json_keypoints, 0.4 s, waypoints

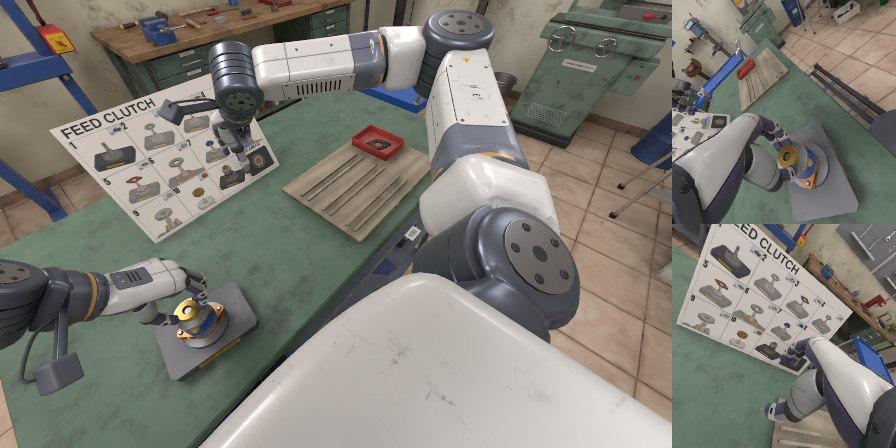R 578 -268 193, 0 0 -100, 98 -19 0, 69, tips 15 5 124, 24 89 126, 6 89 125, -10 40 66, -22 39 60. L 400 -6 112, 1 0 -100, 3 100 0, 28, tips 15 -25 124, 24 -68 125, 6 -68 125, -10 -43 56, -22 -42 51. Base. Camera 100 -56 549, 41 -47 -78, -75 -66 0
{"right": {"points": [577.5, -267.6, 313.3, 534.3, -259.3, 193.2, 621.6, -275.8, 193.5], "thumb": [15.1, 4.9, 124.5], "index": [23.6, 88.6, 125.5], "middle": [5.9, 88.8, 125.4], "ring": [-10.0, 40.5, 66.1], "little": [-21.5, 38.7, 59.8]}, "left": {"points": [398.9, -6.2, 232.3, 400.3, 18.0, 112.4, 398.8, -30.0, 112.3], "thumb": [15.1, -25.0, 124.2], "index": [24.1, -68.1, 125.4], "middle": [6.0, -68.0, 124.8], "ring": [-10.5, -43.2, 55.7], "little": [-21.6, -41.6, 51.0]}, "base": [0.0, 0.0, 0.000]}

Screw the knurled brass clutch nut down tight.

{"right": {"points": [577.5, -268.9, 313.2, 533.9, -260.6, 193.1, 621.8, -276.3, 193.3], "thumb": [15.1, 4.2, 124.5], "index": [23.6, 89.5, 125.5], "middle": [5.9, 89.7, 125.4], "ring": [-10.0, 40.5, 66.2], "little": [-21.0, 38.7, 59.3]}, "left": {"points": [399.0, -7.8, 232.4, 409.2, 5.9, 112.4, 388.0, -20.9, 112.4], "thumb": [15.8, -46.8, 117.4], "index": [22.6, -58.9, 123.0], "middle": [6.0, -59.2, 121.7], "ring": [-10.7, -43.6, 55.4], "little": [-21.0, -41.0, 51.4]}, "base": [0.0, -0.5, -0.001]}
